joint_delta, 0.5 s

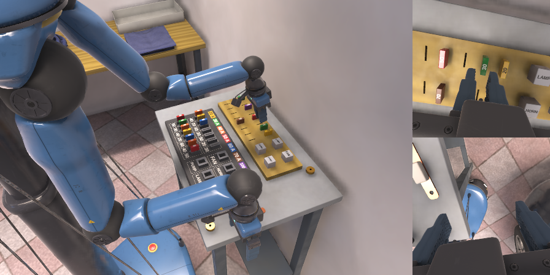R joints 14 -10 117 0 -107 -14, 364 -284 66, 0 0 -100, 0 -100 0, 94. L joints -10 26 74 -2 -88 10, 629 124 82, 20 0 -98, 0 -100 0, 18. Torso joints 790. Base. Camera 188 -635 806, 20 70 -69, 94 -34 -7

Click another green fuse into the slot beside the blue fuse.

R500500499500500500500 L497518439500546504500 B500500500
